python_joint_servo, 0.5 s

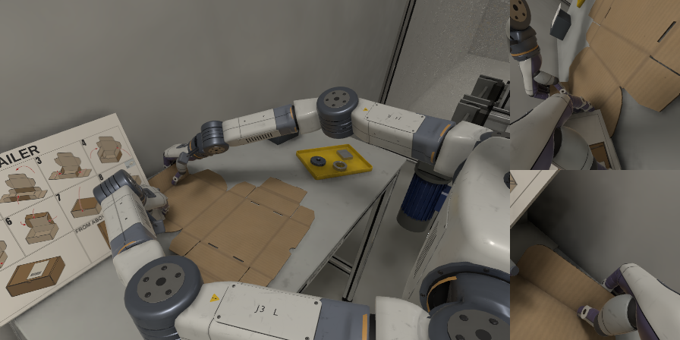R joints 87 14 -115 46 69 -32 54, 801 -126 28, 16 3 -99, 99 4 16, 0, tips 27 37 124, 18 51 122, 3 50 124, -12 54 120, -28 60 109. L joints 76 16 -84 47 107 -50 -78, 725 56 28, 35 2 -94, -1 100 2, 96, tips 18 11 124, 21 -104 124, 4 -98 125, -13 -105 120, -28 -120 90. Torso joints 685. Base. Camera 171 491 675, 41 -71 -57, -84 -54 7
right.servo_j([1.513, 0.236, -2.013, 0.806, 1.208, -0.556, 0.943])
right.gripper.move(0.000)
right.move_thumb(0.027, 0.037, 0.124)
right.move_index(0.018, 0.051, 0.122)
right.move_middle(0.003, 0.050, 0.124)
right.move_ring(-0.012, 0.054, 0.120)
right.move_little(-0.028, 0.060, 0.109)
left.servo_j([1.332, 0.288, -1.471, 0.823, 1.868, -0.878, -1.355])
left.gripper.move(0.096)
left.move_thumb(0.018, 0.011, 0.124)
left.move_index(0.021, -0.104, 0.124)
left.move_middle(0.004, -0.098, 0.125)
left.move_ring(-0.013, -0.105, 0.120)
left.move_little(-0.028, -0.120, 0.090)
torso.move(0.685)
base.move(0.000, 0.000, 0.000)

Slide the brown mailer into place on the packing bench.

right.servo_j([1.436, 0.141, -1.926, 0.529, 1.390, -0.525, 0.603])
right.move_thumb(0.022, 0.079, 0.100)
right.move_index(0.020, 0.038, 0.116)
right.move_middle(0.004, 0.042, 0.120)
right.move_ring(-0.012, 0.052, 0.119)
right.move_little(-0.028, 0.059, 0.108)
left.servo_j([1.320, 0.262, -1.448, 0.733, 1.895, -0.902, -1.411])
left.gripper.move(0.081)
left.move_thumb(0.015, 0.009, 0.124)
left.move_index(0.021, -0.094, 0.126)
left.move_middle(0.004, -0.097, 0.126)
left.move_ring(-0.012, -0.101, 0.122)
left.move_little(-0.028, -0.117, 0.092)
base.move(0.000, 0.000, -0.001)
